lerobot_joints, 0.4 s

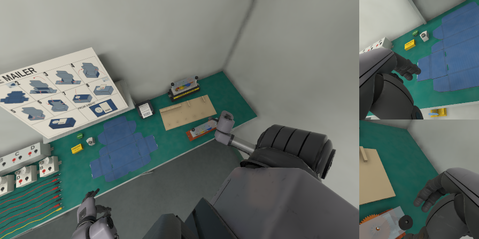R joints -42 22 120 -21 -81 100, 188 -450 950, 0 0 -100, 16 -99 0, 44, tips 15 18 124, 23 77 125, 5 77 125, -11 40 66, -27 38 60. L joints -20 24 124 14 -65 14, 381 348 1005, 0 0 -100, -100 0 0, 96, tips 15 12 123, 26 -105 124, 5 -106 125, -16 -106 122, -40 -102 103. Torso joints 642. Base. Camera 197 -42 1729, 24 -27 -93, -74 -67 0
{"right_j1.pos": -42.1, "right_j2.pos": 21.6, "right_j3.pos": 120.5, "right_j4.pos": -21.5, "right_j5.pos": -80.6, "right_j6.pos": 99.6, "right_grip.pos": 46, "right_thumb_x.pos": 14.7, "right_thumb_y.pos": 17.8, "right_thumb_z.pos": 124.2, "right_index_x.pos": 23.2, "right_index_y.pos": 76.6, "right_index_z.pos": 124.9, "right_middle_x.pos": 5.0, "right_middle_y.pos": 76.7, "right_middle_z.pos": 125.0, "right_ring_x.pos": -11.3, "right_ring_y.pos": 39.7, "right_ring_z.pos": 66.2, "right_little_x.pos": -27.1, "right_little_y.pos": 37.9, "right_little_z.pos": 59.6, "left_j1.pos": -19.9, "left_j2.pos": 23.6, "left_j3.pos": 123.9, "left_j4.pos": 14.0, "left_j5.pos": -65.4, "left_j6.pos": 14.2, "left_grip.pos": 100, "left_thumb_x.pos": 15.0, "left_thumb_y.pos": 12.0, "left_thumb_z.pos": 123.1, "left_index_x.pos": 25.9, "left_index_y.pos": -105.4, "left_index_z.pos": 124.4, "left_middle_x.pos": 5.0, "left_middle_y.pos": -106.2, "left_middle_z.pos": 125.3, "left_ring_x.pos": -16.1, "left_ring_y.pos": -106.3, "left_ring_z.pos": 121.7, "left_little_x.pos": -39.7, "left_little_y.pos": -102.0, "left_little_z.pos": 103.2, "t1.pos": 641.5, "forward.pos": 0.0, "left.pos": 0.0, "turn_left.pos": 0.0}

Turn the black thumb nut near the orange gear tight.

{"right_j1.pos": -48.8, "right_j2.pos": 21.4, "right_j3.pos": 126.9, "right_j4.pos": -24.0, "right_j5.pos": -71.7, "right_j6.pos": 88.2, "right_grip.pos": 80, "right_thumb_x.pos": 14.6, "right_thumb_y.pos": -0.8, "right_thumb_z.pos": 124.3, "right_index_x.pos": 24.8, "right_index_y.pos": 94.7, "right_index_z.pos": 124.9, "right_middle_x.pos": 5.0, "right_middle_y.pos": 94.4, "right_middle_z.pos": 125.0, "right_ring_x.pos": -11.4, "right_ring_y.pos": 39.7, "right_ring_z.pos": 66.3, "right_little_x.pos": -27.2, "right_little_y.pos": 38.0, "right_little_z.pos": 59.1, "left_j1.pos": -19.9, "left_j2.pos": 23.7, "left_j3.pos": 123.9, "left_j4.pos": 14.0, "left_j5.pos": -65.4, "left_j6.pos": 14.2, "left_grip.pos": 100, "left_thumb_x.pos": 15.0, "left_thumb_y.pos": 12.0, "left_thumb_z.pos": 123.1, "left_index_x.pos": 25.9, "left_index_y.pos": -105.4, "left_index_z.pos": 124.4, "left_middle_x.pos": 5.0, "left_middle_y.pos": -106.2, "left_middle_z.pos": 125.3, "left_ring_x.pos": -16.1, "left_ring_y.pos": -106.3, "left_ring_z.pos": 121.7, "left_little_x.pos": -39.7, "left_little_y.pos": -102.0, "left_little_z.pos": 103.2, "t1.pos": 641.5, "forward.pos": 0.0, "left.pos": 0.0, "turn_left.pos": 0.0}
